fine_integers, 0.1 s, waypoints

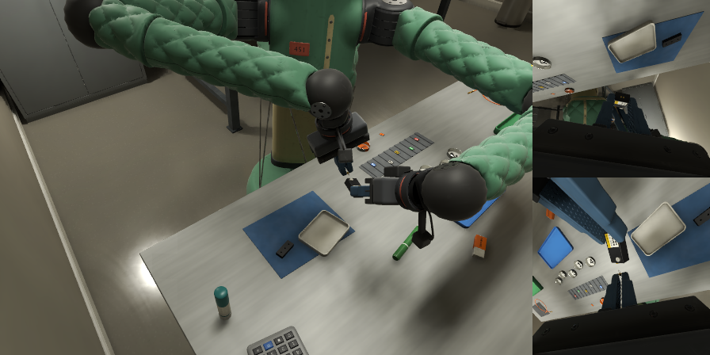R 692 50 957, -10 31 -95, 34 -88 -32, 4. L 763 77 959, -59 -44 -68, 31 -90 32, 24. Camera 1254 -93 1496, -70 -4 -72, -5 100 -1
69220,5005,95718,-27669,-5119,570,447,76278,7747,95911,25364,2520,-9591,2387

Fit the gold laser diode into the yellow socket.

69474,5093,95634,-27734,-5074,764,369,76261,7717,95946,25360,2532,-9586,0
